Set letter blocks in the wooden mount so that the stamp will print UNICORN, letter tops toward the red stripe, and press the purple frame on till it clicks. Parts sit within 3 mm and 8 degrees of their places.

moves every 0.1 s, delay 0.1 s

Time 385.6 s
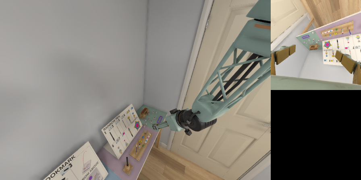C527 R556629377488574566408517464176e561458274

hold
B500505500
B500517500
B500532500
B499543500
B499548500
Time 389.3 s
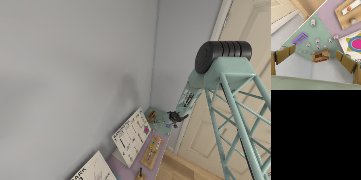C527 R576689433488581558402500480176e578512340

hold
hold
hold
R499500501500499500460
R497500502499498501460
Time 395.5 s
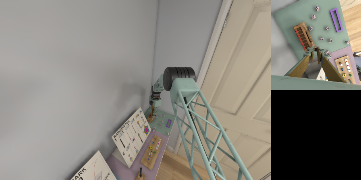C527 R553686456500600499552499415013e553538357

R498501509500463500500
R498501508500463500500
R498500509500464500500
R498500508501463500500
R498500508501463500500
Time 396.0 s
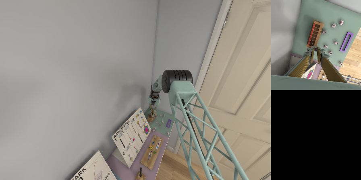C527 R551686461500600500597500476013e552543359

R499500508500463500500
R499500509500463500500
R498501508500463500500
R498500508501463500500
R498501508501464500500
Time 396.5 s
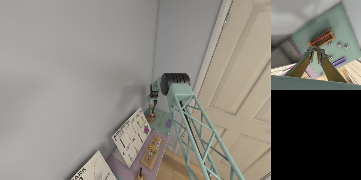C527 R550686466500600500589500545013e551547361

R498500508501464500500
R498500508500467500500
R499501506500475500500
R499503504500485500500
R499504501501493500500
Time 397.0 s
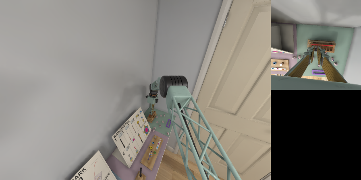C527 R549687469500600500555500584013e551552363

R500504501
hold
hold
hold
hold
R500503499
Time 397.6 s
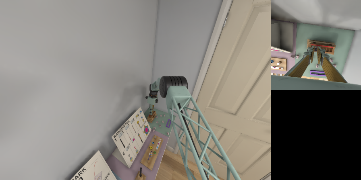C527 R549688469500600501553499585013e551551363

R500505499
R500506499
R500505499
R500505500
R500506500
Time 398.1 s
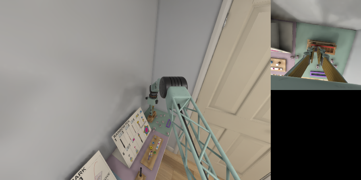C527 R549690469500600501553499585013e551552363

hold
R500501500500499500510
R500500500500500500507
R500500500
hold
